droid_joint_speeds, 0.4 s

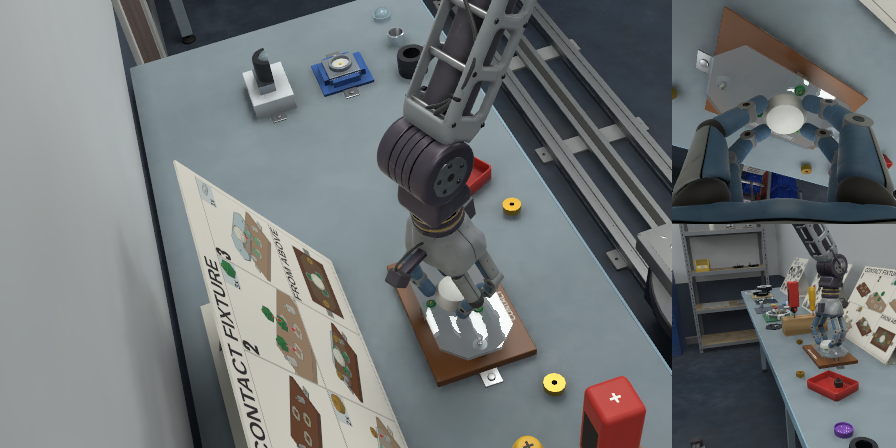R joints -21 69 77 -2 41 82, 734 214 51, -10 -7 -99, 50 -87 1, 37, tips 20 -25 146, 18 28 146, -18 27 146, -18 -25 145. Torso joints 595. Base. Camera 940 869 924, -8 -68 -72, -95 28 -16

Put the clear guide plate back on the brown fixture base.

[0.00, 0.00, 0.00, 0.00, 0.00, 0.00, 0.61, -0.002, -0.020, 0.001, 0.000, 0.016, 0.001, 0.000, 0.020, 0.000, 0.000, -0.020, 0.002, 0.000, 0.000, 0.000, 0.000]
